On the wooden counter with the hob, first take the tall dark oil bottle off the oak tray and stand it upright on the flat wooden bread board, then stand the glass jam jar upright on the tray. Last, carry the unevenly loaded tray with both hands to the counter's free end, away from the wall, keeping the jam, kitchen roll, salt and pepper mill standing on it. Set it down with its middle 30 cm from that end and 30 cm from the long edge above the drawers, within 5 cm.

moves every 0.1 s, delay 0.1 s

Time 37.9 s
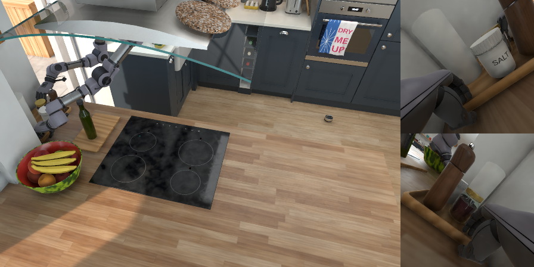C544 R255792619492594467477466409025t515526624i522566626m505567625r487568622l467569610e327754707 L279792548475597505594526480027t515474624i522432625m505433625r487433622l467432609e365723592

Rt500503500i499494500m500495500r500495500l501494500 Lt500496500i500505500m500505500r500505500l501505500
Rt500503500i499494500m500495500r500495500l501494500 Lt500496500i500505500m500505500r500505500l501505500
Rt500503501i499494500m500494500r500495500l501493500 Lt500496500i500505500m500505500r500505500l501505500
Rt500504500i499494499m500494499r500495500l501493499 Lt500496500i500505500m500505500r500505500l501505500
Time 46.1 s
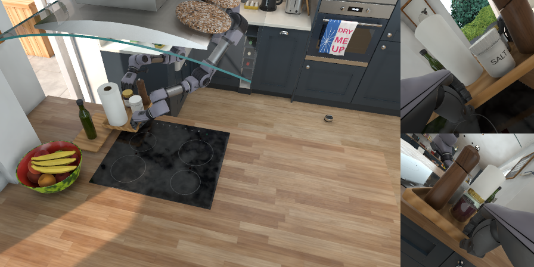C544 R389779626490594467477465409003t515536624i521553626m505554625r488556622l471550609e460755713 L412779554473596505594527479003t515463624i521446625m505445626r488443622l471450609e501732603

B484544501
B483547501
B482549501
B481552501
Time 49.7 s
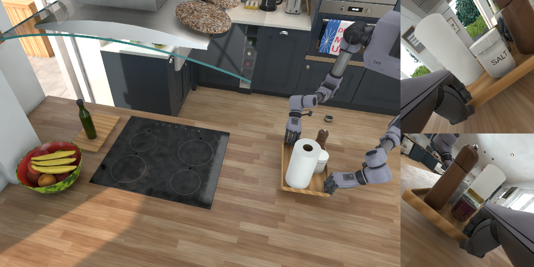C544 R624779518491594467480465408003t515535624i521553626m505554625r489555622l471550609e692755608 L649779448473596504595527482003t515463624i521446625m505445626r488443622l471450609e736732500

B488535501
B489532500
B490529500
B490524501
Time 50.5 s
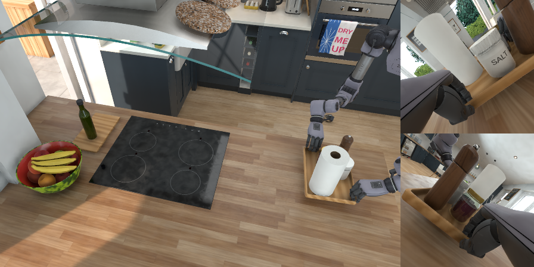C544 R650779508491594467481465408003t515535624i521553626m505554625r489555622l471550609e717755597 L676779437473596504595527483003t516464624i521446625m505445625r488444622l471450609e762732490

B497506500
Lt505474489r500506497 B499503500
hold
hold
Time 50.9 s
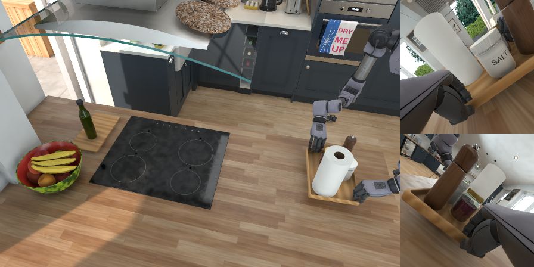C544 R653779507491594466481465408003t515535624i521553626m505554625r489555622l471550609e720755597 L678779437473596504595527483003t516464624i521446625m505445625r488444622l471450609e765732489

hold
hold
R500499499 L500499498500500500500
R500502497 L501502497
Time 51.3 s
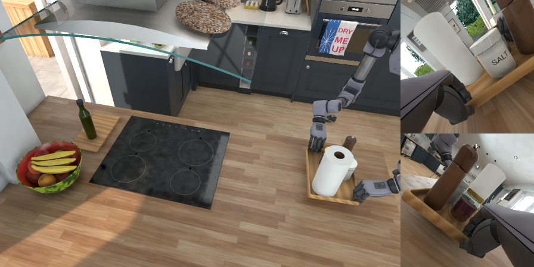C544 R652779507491594467481465408003t515535624i521553626m505554625r489555622l471550609e720755597 L678779437473596504595527483003t516464624i521446625m505445625r488444622l471450609e765732489

R502507495 L502507494
R503510493 L503511492
R504513492 L504513492
R503514492 L504515491499499500500
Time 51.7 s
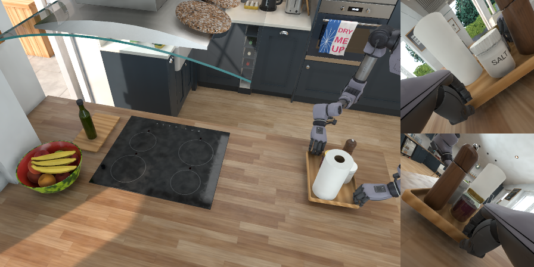C544 R654784505491594467481465408003t515535624i521553626m505554625r489555622l471550609e722755595 L679784435474596505595527482003t516464624i521446625m505445625r488444622l471450609e765731487

R502513494500500500500 L502513493
R501510496 L501511496
R500507498 L500508497
R500505499 L500505498
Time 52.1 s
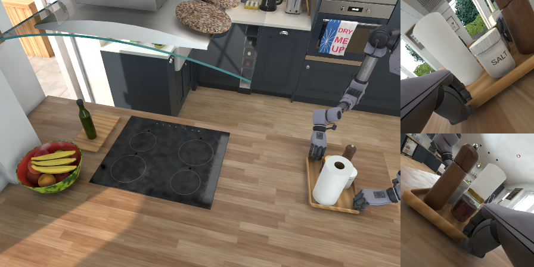C544 R655790503491594467481466408003t515535624i521553626m505554625r489555622l471550609e723755592 L681790433474596504595526482003t516464624i521446625m505446625r488444622l471450609e765729483

R499502500 L499502499
R499500500i499485493r500494497 L499500499
L499500499
hold
hold
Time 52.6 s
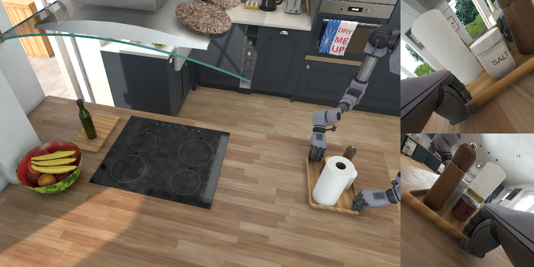C544 R655792502491594467481466408003t515535624i521553625m505554625r489555621l471550609e724755592 L681792432474596504595526482002t516464624i521446625m505446625r488444621l471450609e765728482

R499497500 L500497500
hold
L499498499
hold
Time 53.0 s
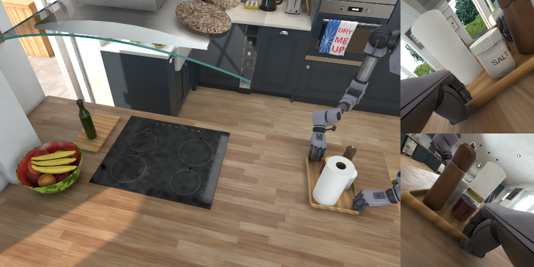C544 R655792503491594467481466408003t515535624i521553625m505554625r489555621l471550609e724755592 L681792433474596504595526482003t516464624i521446625m505446625r488444621l471450609e765728483

R499497500 L499497499
hold
hold
L499497499
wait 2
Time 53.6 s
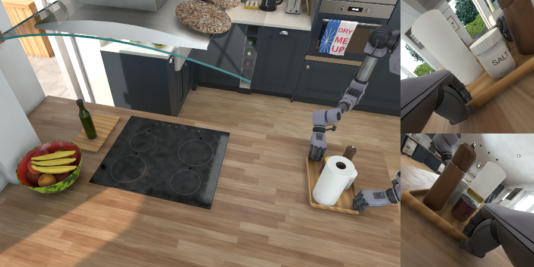C544 R655792503491594467481466408003t515535624i521553625m505554625r489555621l471550609e724755592 L681792433474596504595526482003t516464624i521446625m505446625r488444621l471450609e765728483

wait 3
R499500499500500500500t502517494i499490496m500495497r500496498 L499500499500500500500t503484495i499508497m500507497r500503499
Rt500503499i500498499m500499499r500499500 Lt500497499i500501499m500501499r500501500
Rt500499500i500501500m500501500r500501500l500501500 Lt500501500i500499500m500499500r500499500l500499500
hold
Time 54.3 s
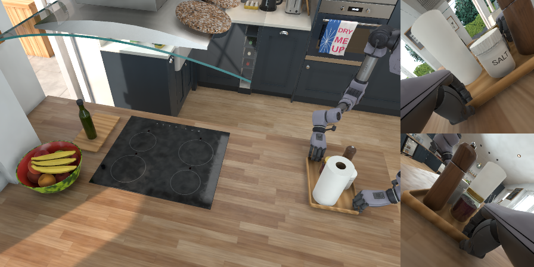C544 R655792502491594467481466408004t515534625i521553626m505554625r489555621l471550609e723755592 L681792433474596504595526482004t516465624i521446625m505445625r488444622l471450609e765728483

R500500500i500501500m500501500r500501500l500502500 Li500499500m500499500r500499500l500498500
Rt500500499i500501500m500501500r500502500l500502500 Lt500500499i500499500m500499500r500498500
R500500500t500497500i500504500m500504500r500504500l499504500 Lt500503499i500496500m500496500r500496500l499496500
Rt500494500i501509500m500508500r499508500l498510500 Lt500507500i501492500m500492500r499493500l499493500
Rt500494500i501509500m500508500 Ll498489500
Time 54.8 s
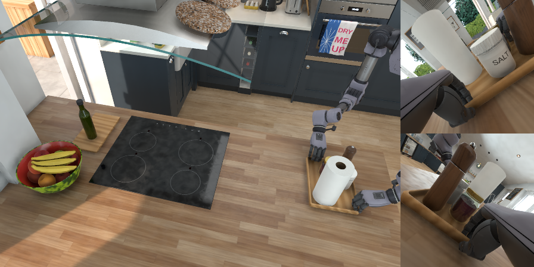C544 R655791502491594467481466408011t515531625i521557626m505558625r488559621l471553609e723755592 L681791433474596504595526482011t516468624i521442625m505442625r488440622l471446609e765728483

Rt500498500l498510500 Lt500502501l498492500
Rt500501500i500502500 Li500498500l499493500
Rt500502500l499504500
Rt500499500i500502500m500502500r500502500l499504500 L500499500t499501500i500497500m500497500r500497500l499495500
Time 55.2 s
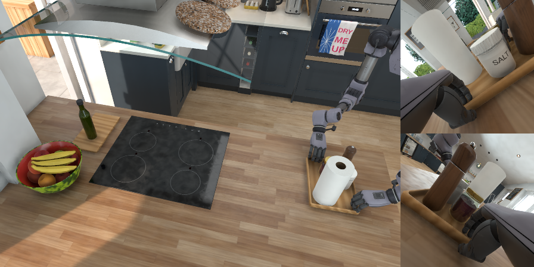C544 R655791502491594467481466408022t515527625i522564626m505564625r488565622l468564609e723755592 L681792433474596504595526482021t516472625i522436625m505436625r488435622l469437609e765728483

R500498500t500495500i501506500m500506500r499506500l499506500 L500497499t499505500i501494500m500494500r499494500l499493500
R500495501t500499500i500502500m500502500r500502500l500502500 L500493499t500501500i500498500m500498500r500498500l500498500
R500488502t500497500i500504500m500504500r500504500l499503500 L501486499t500504500i500496500m500497500r500497500l499497500
R499482504t500495500i501505500m500506500r500505500l499505500 L505480501t500506500i501495500m500495500r500495500l499495500
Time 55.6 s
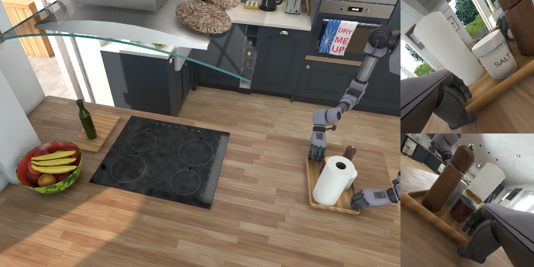C544 R655791503491594467481466408028t515525625i522568626m505568625r487569622l467569609e724755593 L681790432474596504595526482028t515474625i522432625m505432625r487431622l467430609e765729483

R496476509t500491500i501509500m500509500r499509500l498509500 L511474503t500509500i501491500m500491500r499491500l498491500
R493473515t500489500i501510500m500510500r499510500l498510500 L519470506t500511500i501490500m500489500r499490500l498490500
R489472522t500491500i501508500m500508500r499508500l498508500 L526468509t500509500i501491500m500491500r499492500l498492500
R486474524 L529470510
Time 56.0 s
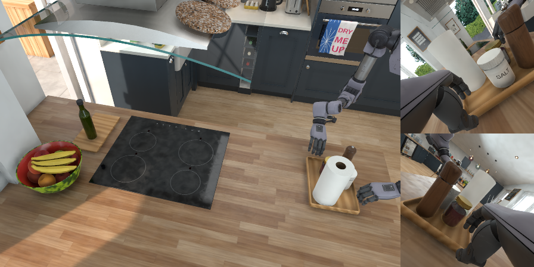C544 R653779508491594467481466408048t515516625i523578626m505578625r486579622l465579609e721755596 L687777434474596503595526482048t515484625i523422625m505421626r486422622l465421609e770735488

R486477524 L529473510i500498500
R489482520r500501500 L524479509r500499500
R492488514 L517486506
R495492508 L509491503
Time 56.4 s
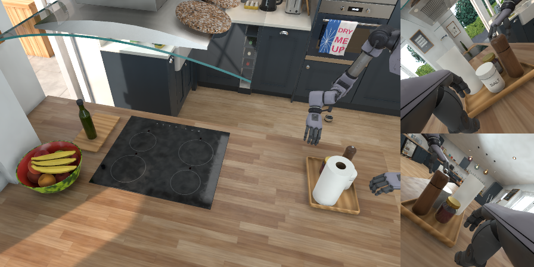C544 R647770517491594467481466408054t515512625i524581626m505582625r486582622l465582609e711753609 L699766438474596503595526483055t515488625i524418625m505418626r486418622l465418609e779742493

L503496501
hold
hold
hold
hold
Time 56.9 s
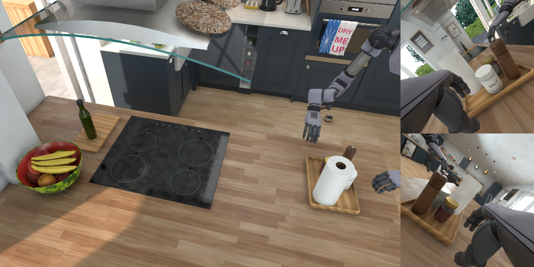C544 R646769519491594467481466408054t515512625i524581626m505582625r486582622l465582609e709752612 L700765439474596504595526482055t515488625i524418625m505418626r486418622l465418609e781743493

hold
R500500501 L501500500
hold
R500501501
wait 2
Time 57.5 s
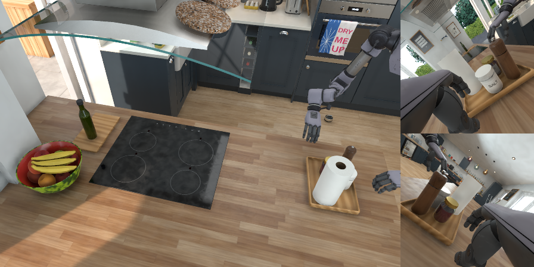C544 R646769519491594467481466408054t515512625i524581626m505582625r486582622l465582609e709752613 L701765439474596504595526482055t515488625i524418625m505418626r486418622l465418609e781743493

hold
L500500501
hold
hold
hold
